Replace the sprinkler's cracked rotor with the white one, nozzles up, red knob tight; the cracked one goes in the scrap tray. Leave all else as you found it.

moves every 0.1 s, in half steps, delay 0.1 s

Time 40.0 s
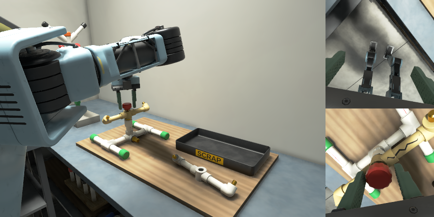C517 R460572475500600500594500533049e502508411 L371553440499600501598501483110e296510452

R500498500500546500500
R500500500500590500500
R500500500500610500500
R498500501500610500500e498492501
R498500501500610500500
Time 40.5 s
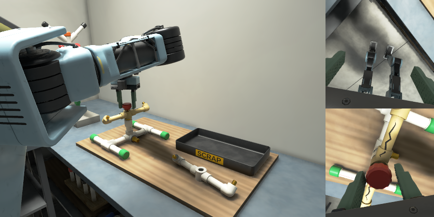C517 R460572475500600500591500459049e501507411 L371553440499600501598501483110e296511452

R500498500500612500500e496486501
R500498500500612500500
R500500500501612502500
R500500500500612500500
R500500500500612500500e496490501
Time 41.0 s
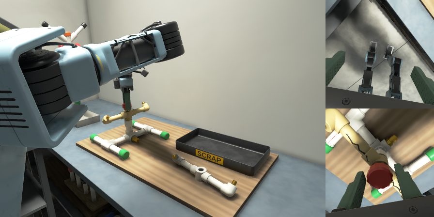C517 R460572475500600500509500400049e501505411 L371553440499600501598501483110e296511452

R500500500500612500500
R500500500500612500500
R500502500500612500500e496490501
R500498500501612502500
R500498500500612500500
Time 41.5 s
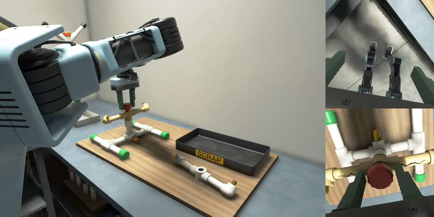C517 R460572475500600500418500443049e500502411 L371553440499600501598501483110e296510452

R500500500498612501500e494486502
R498498501500612500500
R500500500500612500500
R500500500500612500500
R500500500500604500460e496486501
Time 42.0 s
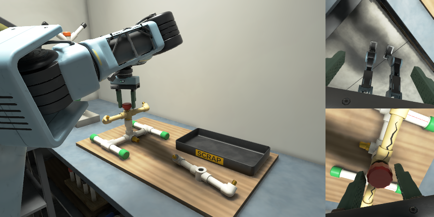C517 R460572475500600500410500544049e499499411 L371553440499600501598501483110e296511452

R500500500500564500460
R500500500500522500460
R500502500500504500462
R500502500500492500500
R500502500500452500500
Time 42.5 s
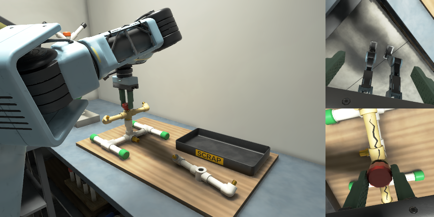C517 R460571475500600500422500562037e499498411 L371553439499600501598501483110e296510452

R500504500500410500500
R500504500500392500500
R500504500500388500500e501510504
R500504500500386500500
R502504499500386500500
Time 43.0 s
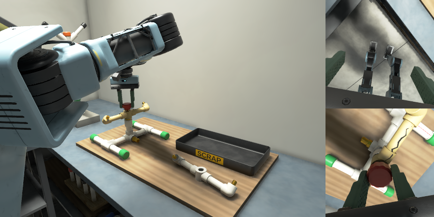C517 R460571475500600500403500478037e500501411 L371553439499600501598501483110e296511452

R502504499500386500500
R502504499500386500500e504510499
R502504499500386500500
R502504499502388499500
R502504499502386499500e504508499
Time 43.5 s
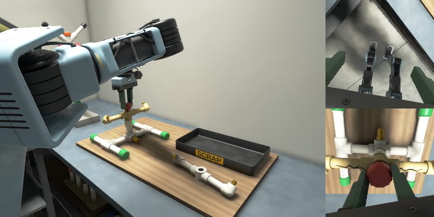C517 R460571475500600500472500404037e501504411 L371553439499600501598501483110e296511452

R502504499502386499500
R502504499502388499500
R502504501500386500500e502508499
R502504501500386500500
R502504501502386499500
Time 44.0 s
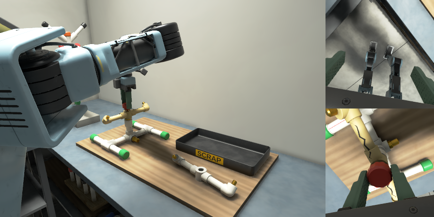C517 R460571475501600499570499428037e501506411 L371553439499600501598501483110e296510452

R502504501501388502500e504510499
R502504499500388500500
R502504499502388499500
R501502502500394500500e500502500
R502498501500434500500
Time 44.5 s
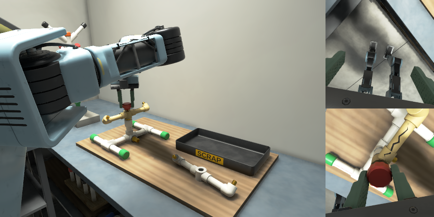C517 R460571475500600500597500523037e502508411 L371553439499600501598501483110e296511452

R501494502500476500500
R500494500
hold
hold
hold
R500484500
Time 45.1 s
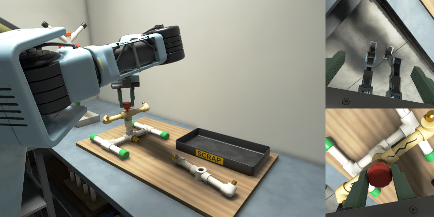C517 R460570475500600500594500533037e502507411 L371553440499600501598501483110e296511452

R501468498
R513464488500506500500
R525474472500512500500
R549490451500524500500
R570508431500534500500
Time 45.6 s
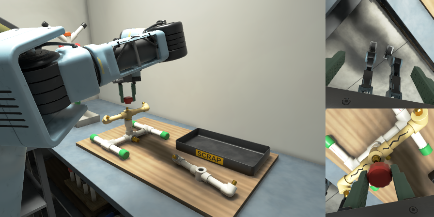C517 R464564471500600500596500527037e507505404 L371553440499600501598501483110e296511452

R577532425500542500500
R571554428500546500500
R553582446498546501500e536532442
R536604465498544501500e520532467
R525614478500540500500e510536485
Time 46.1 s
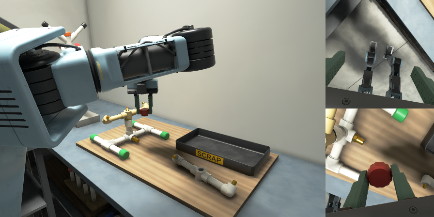C517 R482578454500600500599500486037e519512387 L371553439499600501598501483110e296511452

R519614484500534500500
R512600490500522500500
R503584495
R500558500502502499500
R500534500
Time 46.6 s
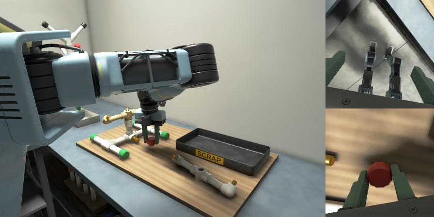C517 R485605451500600500594500465037e519522388 L371553440499600501598501483110e296511452

R500514500
hold
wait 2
R500500500
hold
hold
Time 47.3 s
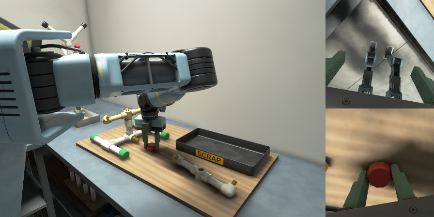C517 R485608451500600500594500465037e519522388 L371553439499600501598501483110e296511452

hold
R500500500500500500520
hold
hold
hold
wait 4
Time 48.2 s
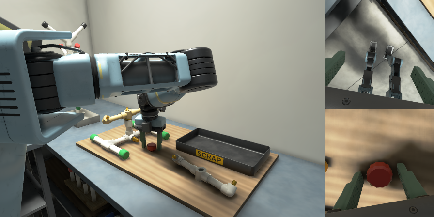C517 R485608451500600500594500465057e519522388 L371553440499600501598501483110e296511452

R500496500
R500484500
R498460501
R498428501498504501500
R495404504498508501500
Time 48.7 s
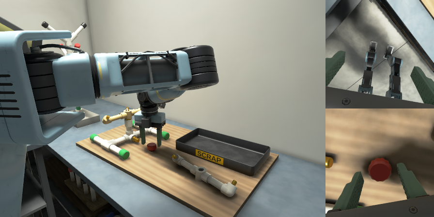C517 R485596451500600500593500463057e520520386 L371553440499600501598501483110e296511452

R490392509500516500500
R483388515500524500500e495458505
R474392526498528501500e486454523
R459412540498528501500e474460542
R441442558500530500500e460470565
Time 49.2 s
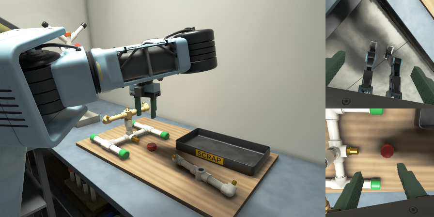C517 R479570457500600500583500445057e517509390 L371553439499600501598501483110e296510452

R430472569500528500500e446478582
R427492574500524500500
R435502566500520500500
R455506546500514500500
R472502526501508502500
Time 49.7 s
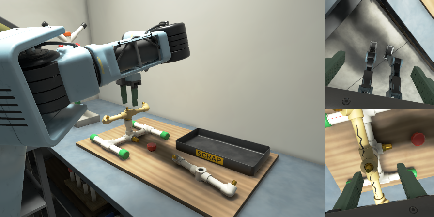C517 R462567474500600499570499428057e503506409 L371553440499600501598501483110e296510452

R489500511501504502500
hold
hold
R501514498502498499496
R501528498502498499494
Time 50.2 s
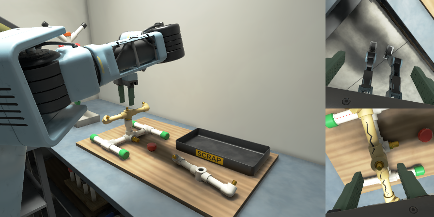C517 R460568475500600500569500428056e502506410 L371553440499600501598501483110e296510452

R500542500500498500500
R501550502500498500500
R500546500
R500532500
R500516500
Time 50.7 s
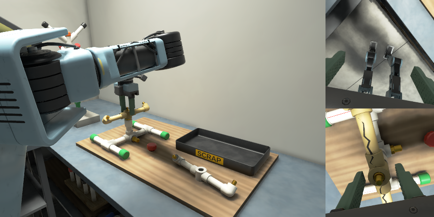C517 R460580475500600500570500428051e502512411 L371553440499600501598501483110e296510452

R500504500500500500460
R500500500500498500460
R500500500500498500460
R500500500500500500463
hold
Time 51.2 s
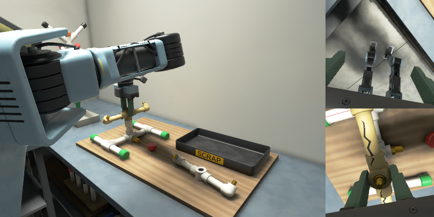C517 R460580475500600500570500429033e502512411 L371553440499600501598501483110e296510452

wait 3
R500484500
R500464500
R499436498e500466494
R501422498500502500500e500458492
R517428495500512500500
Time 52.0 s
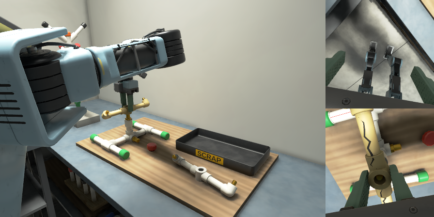C517 R460570475500600500570500429033e502506410 L371553440499600501598501483110e296510452

R537446492500526500500
R569470487500550500500
R600490480500572500500
R616500476500584500500
R620500475500588500500e540502443
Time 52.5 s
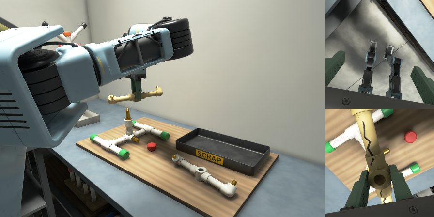C517 R478561472500600500532500405033e511504399 L371553440499600501598501483110e296511452

R622504474500588500500e534500449
R620510475500590500500
R612528477498588501500
R598538481500580500500
R570536485499560498500
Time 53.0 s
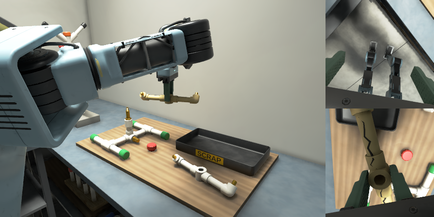C517 R510565465500600500451500413033e518508387 L371553439499600501598501483110e296511452

R541524491499538498500
R518512497500516500500
hold
hold
hold
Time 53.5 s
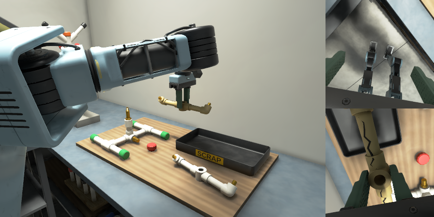C517 R518569464500600500432500427033e519509386 L371553440499600501598501483110e296510452

hold
hold
R498498501
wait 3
R510506491
R523514479
R545526460
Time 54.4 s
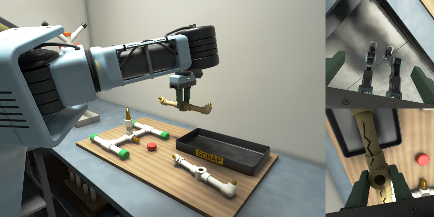C517 R520571462500600500432500427033e520510384 L371553440499600501598501483110e296511452

R564536445
R577544433500498500500
R580546430
R578548430500498500500e515518442
R573552434e510512456
